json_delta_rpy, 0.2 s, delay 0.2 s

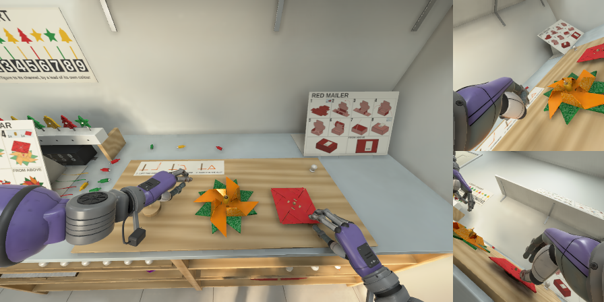R 373 -264 62, 77 29 -56, 52 20 83, 24, tips 15 28 125, 24 66 125, 7 66 125, -10 40 66. L 443 154 99, 31 -16 -94, -84 43 -34, 13, tips 27 -78 96, 23 -106 124, 7 -106 126, -10 -40 66. Base. Head 0 41. Camera 174 0 513, 76 0 -65, 0 -100 0

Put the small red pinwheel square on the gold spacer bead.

{"right": {"position": {"x": 3.5, "y": -0.9, "z": -16.6}, "grip": 0.24}}
